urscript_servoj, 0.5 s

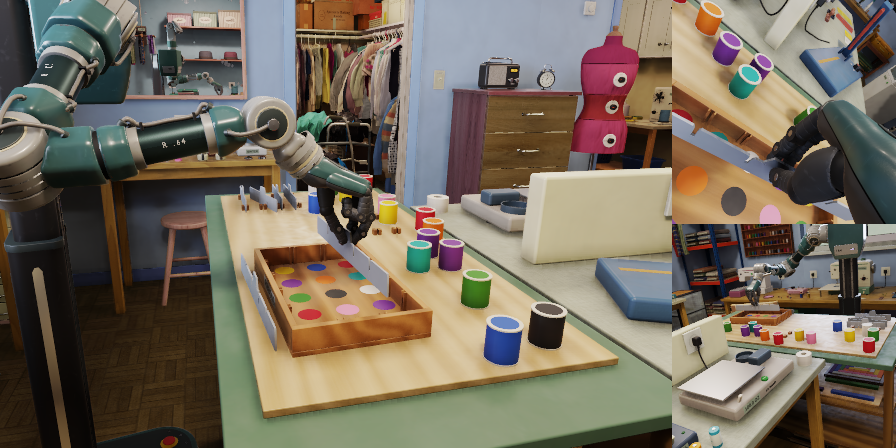R joints -35 46 40 115 55 -56 2, 384 -472 119, 12 -1 -99, 98 -13 12, 0, tips 15 39 124, 24 51 126, 6 53 125, -10 43 56, -22 42 51. Torso joints 829. Base. Camera 44 -1166 369, 40 87 -29, 91 -41 1
servoj([-0.6170, 0.8017, 0.6964, 2.0072, 0.9659, -0.9797, 0.0327])
rq_move(255)
set_thumb([0.015, 0.039, 0.124])
set_index([0.024, 0.051, 0.126])
set_middle([0.006, 0.053, 0.125])
set_ring([-0.010, 0.043, 0.056])
set_little([-0.022, 0.042, 0.051])
set_torso([0.829])
set_base([0.000, 0.000, 0.0000])

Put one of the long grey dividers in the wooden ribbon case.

servoj([-0.5824, 0.7956, 0.6402, 1.9879, 0.8962, -0.9804, 0.0954])
set_thumb([0.016, 0.050, 0.120])
set_index([0.022, 0.046, 0.123])
set_middle([0.005, 0.048, 0.123])
set_ring([-0.010, 0.042, 0.057])
set_little([-0.021, 0.041, 0.052])
